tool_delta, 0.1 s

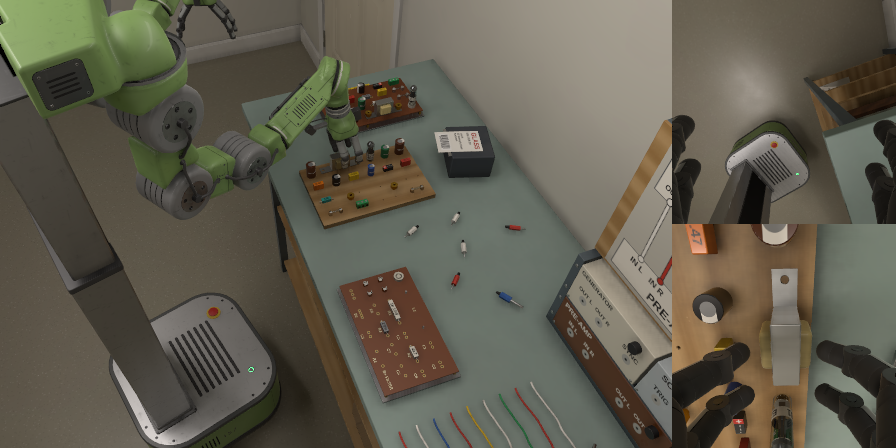R 20 1067 1109, 13 99 5, -35 0 94, 48, tips 18 -32 146, 18 32 147, -18 32 146, -18 -32 146. L -368 934 1465, 0 100 0, 100 0 -2, 126, tips 18 74 147, 18 -74 147, -18 -74 147, -18 74 147. Base. Camera 1124, -1 77 63, 100 1 0

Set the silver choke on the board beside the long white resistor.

R500500508500499500501t500500500i500500500m500500500r500500500 L500500500 B500500500
